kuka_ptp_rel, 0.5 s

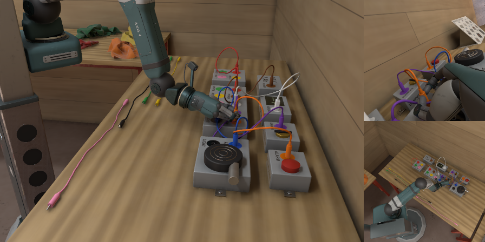R joints 67 60 102 -57 73, 359 -614 67, 81 -44 -39, -45 -89 7, 0, tips 19 36 106, 18 58 108, 6 45 63. Torso joints 681. Base. Camera -281 -1176 481, 55 70 -46, 79 -62 0

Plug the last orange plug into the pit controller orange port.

PTP_REL {A1 -0.05, A2 0.22, A3 0.00, A4 -0.23, A5 0.00}
GRIP(0.1)
SET_index({index_x 1.0, index_y -0.9, index_z -0.8})
